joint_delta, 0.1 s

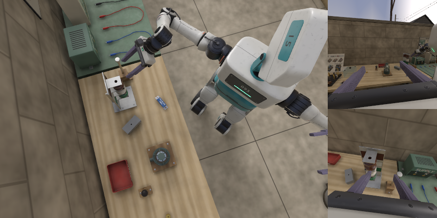R joints 85 89 -43 120 -112 102 52, 428 -520 258, 61 -40 -68, -55 -84 0, 82. L joints -32 63 104 123 -41 74 0, 275 333 400, 73 -68 -8, -66 -73 16, 128. Torso joints 267. Base. Camera 652 -113 1114, -20 -15 -97, -63 78 1

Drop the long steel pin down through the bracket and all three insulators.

R516532525443535511418471 B500500500
